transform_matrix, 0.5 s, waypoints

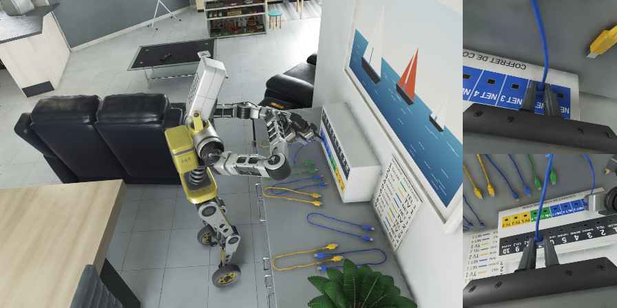R 483 -233 1183, 67 -26 -70, 35 94 -1, 15. L 690 -86 1003, 66 -25 -71, 36 93 0, 15. Base. Camera -149 -1150 2114, 21 71 -67, 93 -36 -10
right matrix: -0.659 0.351 0.665 0.483 0.241 0.936 -0.256 -0.233 -0.713 -0.008 -0.701 1.183; gripper: 0.015
left matrix: -0.665 0.358 0.656 0.690 0.252 0.934 -0.254 -0.086 -0.703 -0.003 -0.711 1.003; gripper: 0.015
base: 0.000 0.000 0.000

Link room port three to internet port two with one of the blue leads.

right matrix: -0.658 0.351 0.666 0.482 0.240 0.936 -0.256 -0.233 -0.714 -0.009 -0.700 1.183; gripper: 0.000
left matrix: -0.663 0.354 0.659 0.692 0.249 0.935 -0.252 -0.087 -0.706 -0.003 -0.708 1.003; gripper: 0.027
